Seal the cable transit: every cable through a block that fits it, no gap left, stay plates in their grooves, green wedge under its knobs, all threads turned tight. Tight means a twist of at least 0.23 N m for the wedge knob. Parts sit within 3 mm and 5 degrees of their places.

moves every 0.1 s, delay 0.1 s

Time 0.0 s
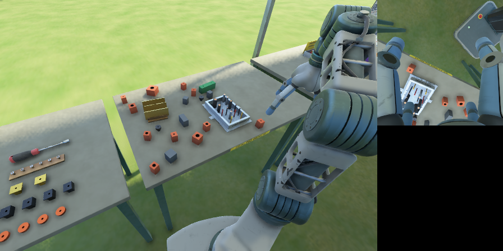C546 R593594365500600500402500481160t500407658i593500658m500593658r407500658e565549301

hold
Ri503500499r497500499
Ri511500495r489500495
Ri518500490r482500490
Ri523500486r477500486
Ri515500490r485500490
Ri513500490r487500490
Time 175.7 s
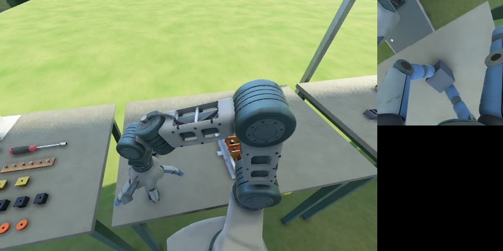C546 R468643316500600500453500588034t500473656i614500646m500526656r386500645e533550308

R540468525500481500500i493500505r506500504
R552477532500479500500i493500505r506500504
R556486534500479499500i495500503r506500504
R556493534500479499500i499500501r506500504
R557497535501478499500i502500499r506500503
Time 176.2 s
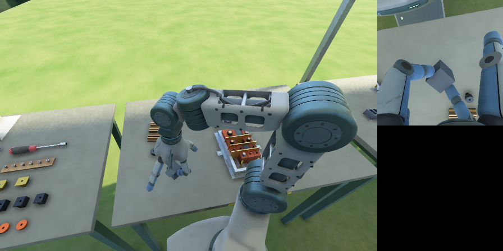C546 R490631330499600499426500567034t500473656i605500653m500526656r395500651e554549304

R558499535501478499500i501500499r507500504
R558500535501479499500i502500499r506500503
R557500535500479499500
R557501535500479499500t500510496i499500500
R557501536501478499500i501500500
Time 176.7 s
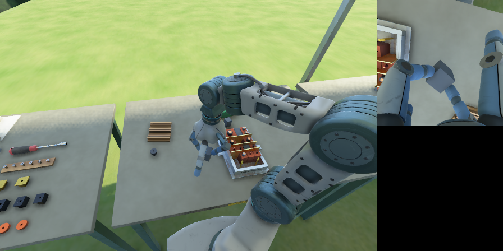C546 R523630350499600499404499530034t500473656i608500651m500526656r402500656e565549294

R557500536501478499500
R558500535501479499500i498500501
R556501535501480499500i500500499
R550503531501482499500
R540504525501485499500i497500501
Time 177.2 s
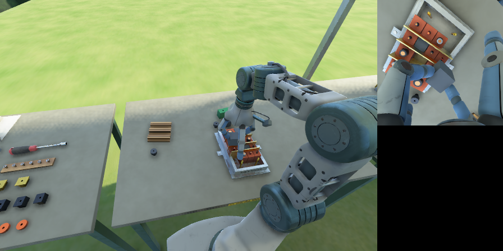C546 R552630368499600499400499492034t500473656i607500651m500526656r403500656e566549299

R526506516501490499500i493500504
R513507508501495499500
R504505504i493500504
R501502501500499500500
hold
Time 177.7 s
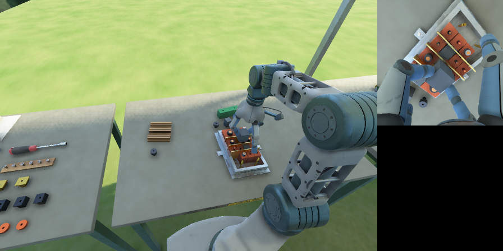C546 R559633372500600500402500483034t500473656i599500655m500526656r403500656e567550303

R500500500
hold
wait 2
R500500500501501500500
R500501499
R500503499
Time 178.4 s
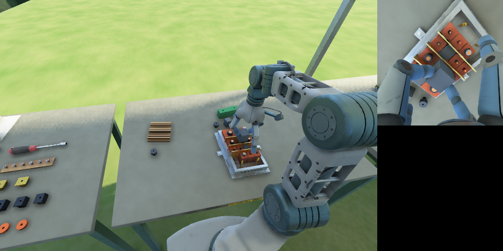C546 R559633372500600500401500483034t500473656i598500656m500526656r403500656e567550303

R500505500
R500506500
R500505500
R500505499
R500506500
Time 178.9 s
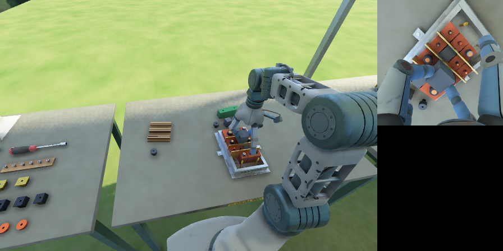C546 R559636372500600500401500483034t500473656i598500656m500526656r403500656e567550303

R500506500
R500505500
R500505500
R500506500
R500506500
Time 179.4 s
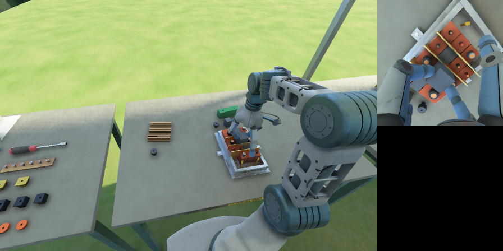C546 R559639372500600501401500483034t500473656i598500656m500526656r403500656e567550304

R501506500
R500505500
R500506500
hold
hold
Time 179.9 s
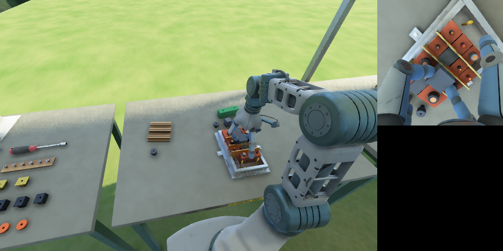C546 R559642372499600500401500483034t500473656i598500656m500526656r403500656e567550305

hold
Rt500506498m500489496
R500496501t500501499m500497499
R500490504t500498500m500502500
R500484510501499500500t500497500m500504500e502502503
R499484526502498500500t500494500i503500498m500507500r497500498
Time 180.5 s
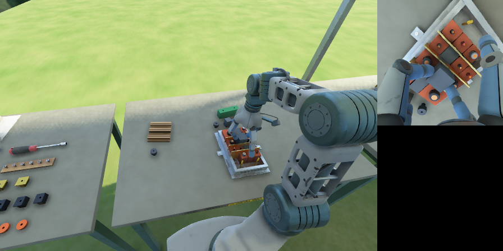C546 R559638374499600501402500482038t500471657i598500656m500528657r403500656e567550305

R498488542502497500500t500481501i514500492m500519501r486500492
R496494554502496501500t500471501i518500489m500529501r482500489
R496498558502496501500t500463500i517500489m500537500r484500490
R497499559502496500500t500465500i513500490m500540500r489500492
R496501560503496500500t500467499i510500492m500536499r492500494
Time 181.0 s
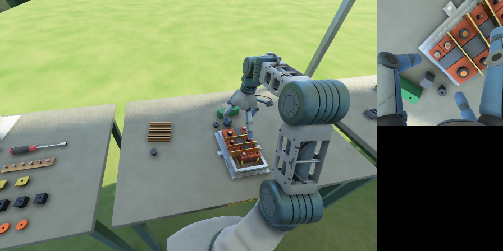C546 R558634401498600503403499476117t500430658i617500644m500567658r385500645e563557328

R496503560503496500500t500479500r494500495
R497506558503496500500r495500497
R497511551503497500500t500497500i502500498r496500497
R497516540503497500500i501500499r497500498
R498515523
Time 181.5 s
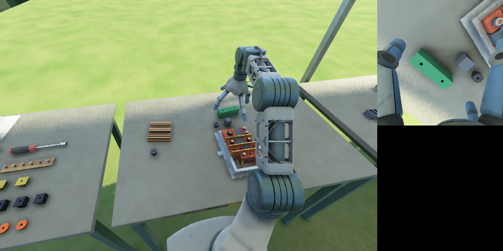C546 R556639428497600507405500469160t500409658i624500638m500590657r377500639e559571351

R499513510502499500500
hold
R500502500
hold
hold
hold
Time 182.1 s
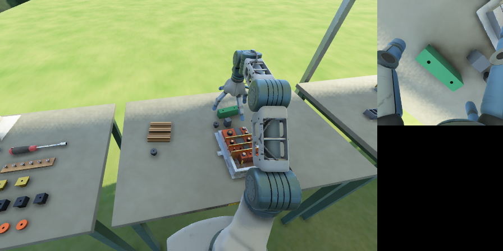C546 R556642430497600508405500469160t500409658i624500638m500591657r376500638e558573353

R500507501t500512500m500488500
R500514501
R500518501t500511500m500488500
R500517500t500510500m500489500e503506501
R499512500t500511500m500488500
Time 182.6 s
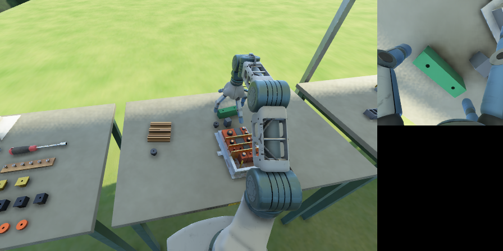C546 R556649431497600508405500469134t500423658i624500638m500577658r376500638e559575354

R500506500t500511500m500488500
Rt500510500m500489500
Rt500501500m500497500
R500500500t500506500i497500503m500489500r502500502
Rt500512499i493500506m500479499r506500505
Rt500515499m500476499r507500506
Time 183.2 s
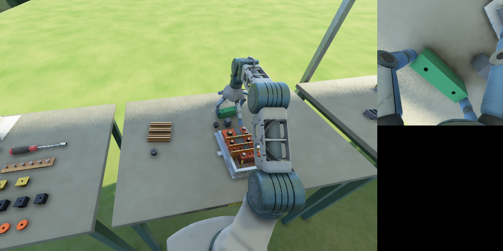C546 R556651431497600508405500469115t500433658i623500639m500567657r377500639e559576354

R500499500t500517499i493500506m500474498r507500506
R500495500t500517499i493500505r507500505
R500490500i493500505r507500505
R500478498501501500500i493500505r507500505
R501467492i493500505r507500505
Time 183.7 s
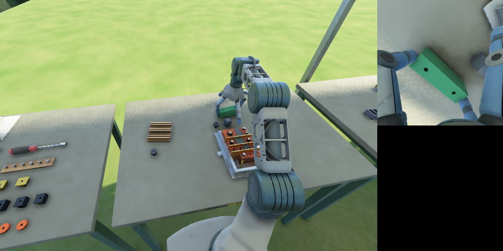C546 R556648431497600508405500469113t500434657i612500648m500566657r388500648e559574353

R502461476500502500500i493500505r507500505
R504464460
R505472448500503500500i499500500r502500501
R505482442499503500500i503500498r497500498
R505490439499503500500
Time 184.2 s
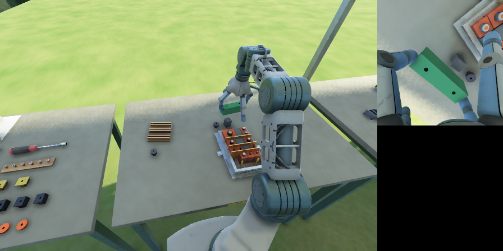C546 R557633416498600510404501472113t500434657i605500653m500566657r395500653e562562338

R505494439499502501500i503500498r500500499
R506497438499502501500
R506499438499503500500
R505499439499503500500r506500503
R505499439r508500504
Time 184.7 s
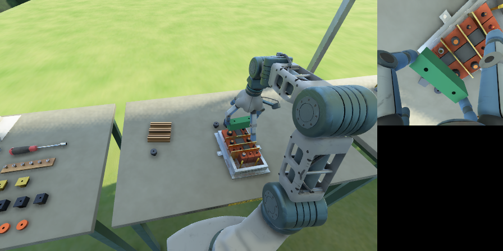C546 R560630385498599510403500477113t500434657i609500650m500566657r394500651e567551308

R505500438498502500500
R505501439498503500500
R504502447
R504503457499502501500e512503460
R503505473
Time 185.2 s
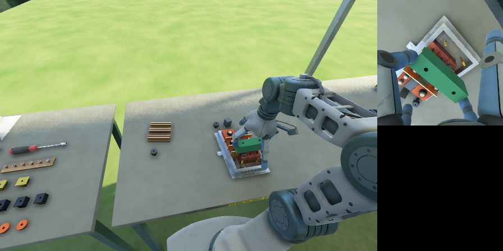C546 R563630352499600510402500481113t500434657i609500650m500566657r402500655e574549274

R502506485
R499504496
hold
hold
hold
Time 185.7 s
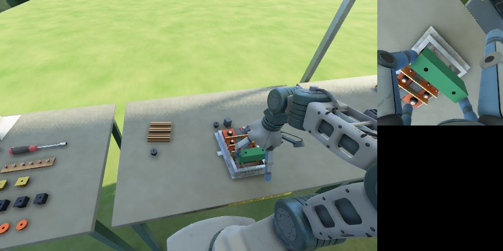C546 R563632346498600509402500482113t500434657i609500650m500566657r402500655e575549271

hold
R501500500
R502501500499500500500
R502503500
R501504501
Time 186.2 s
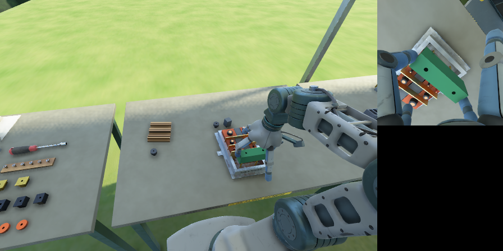C546 R564633346498600508402499482113t500434657i609500650m500566657r402500655e574549272

R500505500
R500505500
R499505500
R499505500
R500505499
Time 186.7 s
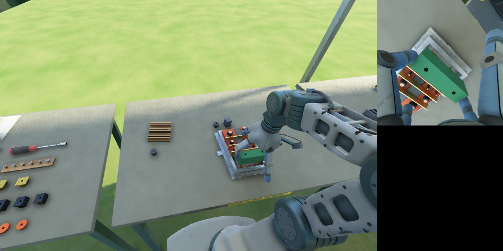C546 R564636346498600508402499482113t500434657i609500650m500566657r402500655e574549273

R501505499500500501500
R501505500
R501505501500500501500
R501505500500500501500
R501505500500500502500
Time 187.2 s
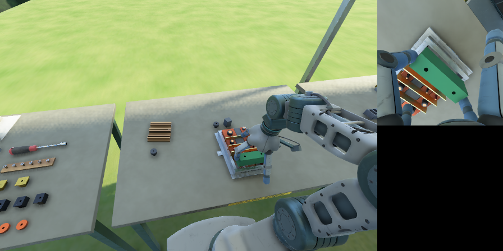C546 R564639346497600508402498482113t500434657i609500650m500566657r402500655e574549274

R501505500
R501505500500500501500
R501505500
R501505500
R501505500
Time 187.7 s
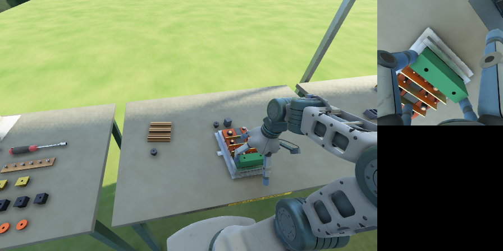C546 R564642346495600508402496482113t500435657i609500650m500567658r402500655e574549275

R500505500
R500506500500500499500
R499506500
R499505500500500498500
R499505500
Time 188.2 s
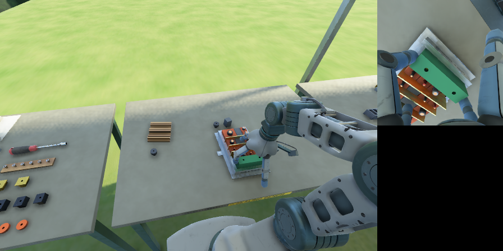C546 R564645346496600508402497482113t500435657i609500650m500567658r402500655e574549277

R499504500501500498500
hold
R499499500500500500500
hold
hold
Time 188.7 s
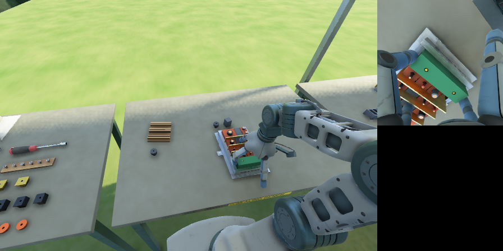C546 R564646346497600508402499482113t500435657i609500650m500567658r402500655e574549277

R500498500t500512500m500479499
R500495500t500505500m500492500
R500486500t500499500m500501500
R500477499t500497500m500503500
R500476500t500495500m500505500
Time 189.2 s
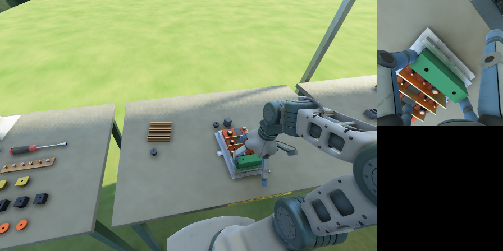C546 R564641346497600508402499482116t500433657i609500650m500569657r402500655e574549275

R500481500t500491500i507500495m500506500r488500494
R500490500r482500489
Rr483500489
R500500500t500499500i506500495r486500490
Ri506500495r490500493
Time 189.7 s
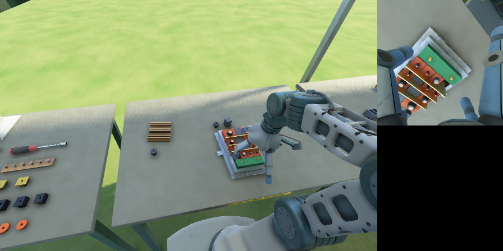C546 R564636346497600508402499482130t500425657i616500645m500574658r384500645e574549273

Ri506500495r493500494
R500497501500502500500t500513500i506500494m500488500r495500496
R500491503500504500500
R497486513499510500500t500512500i503500497m500488500
R493486527498517501500t500512500m500488500
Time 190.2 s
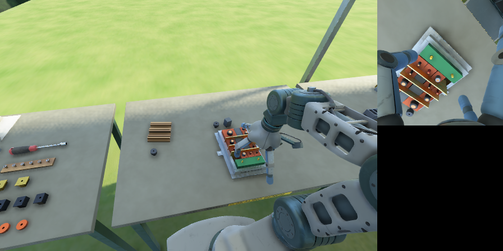C546 R563632349498600508401499489108t500437657i623500638m500564658r376500638e574549275

R490490542498524501500t500512500m500488500
R488494551498529501500t500512500m500488500
R487497555498531501500t500502500m500493500
R486499557498531501500t500504499i499500502m500493499r501500501
R486501557499531501500t500504500i500500501m500495500r500500499
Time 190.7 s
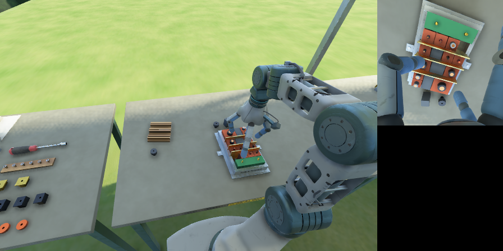C546 R557629374499600504408497539082t500449657i624500638m500550658r376500638e567549302

R486502557499532501500t500505500i499500501m500494499r501500500
R487506556499532500500t500510498i496500503m500485497r504500503
R487511556499532500500t500502500i500500499m500496500r499500500e485519556
R488517549499529500500t500499501m500502501r499500500
R492523537500526500500i503500498r498500498
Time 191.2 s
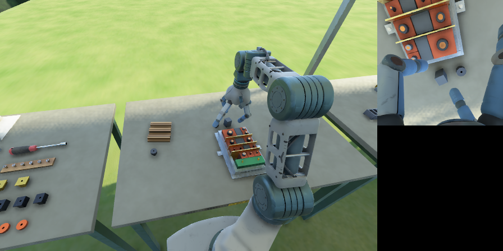C546 R551634403500600500444500583066t500456657i622500639m500541657r377500639e559558331

R494523523500519500500i501500500m500505501
R497518510500511500500
R500511503501505500500i500500501
R501505500
hold
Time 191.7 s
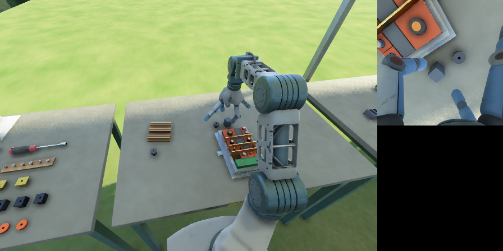C546 R549642409500600500462500592072t500454658i624500638m500546658r376500638e556561339

hold
R501507501t500513500m500488500
R501514501
R501518501t500513500m500487500
R500517500t500513500m500487500
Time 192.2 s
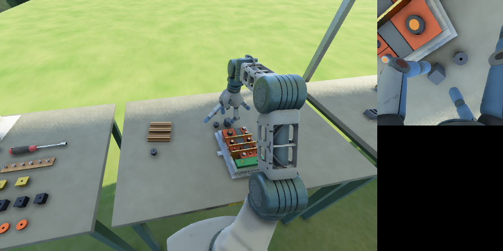C546 R550646409500600500462500592049t500467658i624500638m500535658r376500638e556562340

R500512500t500512500m500487500
R500507500t500506500m500489500
Rt500504499m500494499
Rt500504498m500496498
Rt500508497i498500502m500492496r502500502
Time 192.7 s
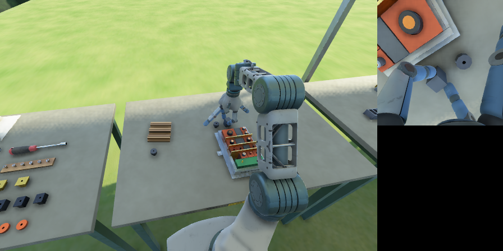C546 R550650409500600500462500592027t500477658i624500638m500523658r376500638e557563341

R500499500t500511495i494500505m500486493r506500505
R500495500t500512495i493500506m500482492r507500506
R500489499500499500500i493500506m500482491r507500506
R500477497500493500500i493500505r507500505
R500466493500487499500i493500505r507500505
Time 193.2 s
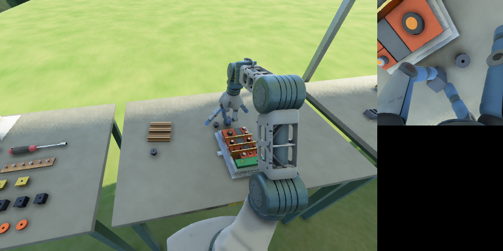C546 R550645409500600500458500591024t500480657i616500645m500522657r384500645e557562339

R500462477500477499500i493500505r507500505
R501465461500469500500i493500505r507500505
R502475447500465500500i493500505r507500505
R503486442499465500500
R502494440499465500500i499500501
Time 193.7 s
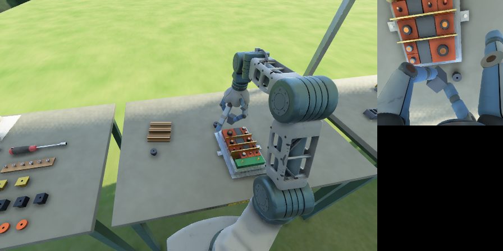C546 R550630389500600501418499557024t500480657i606500652m500522657r394500652e561552318

R502498439499465500500i503500498r499500499
R502500438499464500500
R502501439499465500500
R502502447499469500500r502500501
R501504457498475500500r504500502
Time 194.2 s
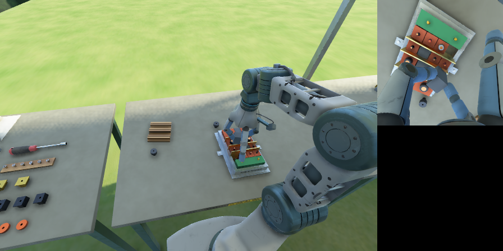C546 R551630358500600502400500499024t500480657i608500651m500522657r394500652e569549289

R500506473498484500500
R500507486499491500500r504500502
R500505495r504500502
hold
Rr503500502
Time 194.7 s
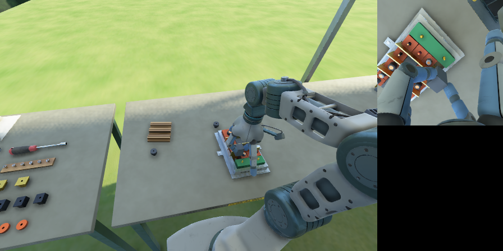C546 R551633350500600501402500482024t500480657i609500651m500522657r399500655e571549283

hold
hold
R501500500r500500499
R502501500502499500500
R503502499
R502504499m500482491r502500501
